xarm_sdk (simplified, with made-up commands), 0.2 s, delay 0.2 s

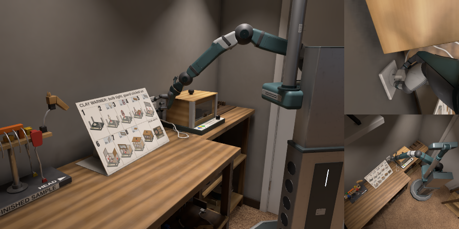R 323 728 144, 22 95 -22, 7 -24 -97, 23, tips 13 25 123, 14 80 125, 6 46 63. Base. Camera -1061 800 471, 96 -12 -27, -12 -99 0
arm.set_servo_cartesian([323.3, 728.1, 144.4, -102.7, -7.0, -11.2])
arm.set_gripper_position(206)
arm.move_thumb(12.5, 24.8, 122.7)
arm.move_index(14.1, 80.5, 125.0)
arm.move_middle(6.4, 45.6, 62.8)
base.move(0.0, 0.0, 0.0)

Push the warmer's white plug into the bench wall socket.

arm.set_servo_cartesian([328.6, 732.4, 143.0, -103.6, -7.3, -10.7])
arm.set_gripper_position(73)
arm.move_thumb(20.4, 68.6, 101.7)
arm.move_index(24.2, 21.4, 96.1)
arm.move_middle(6.5, 45.1, 62.2)
base.move(0.4, 0.0, 0.0)
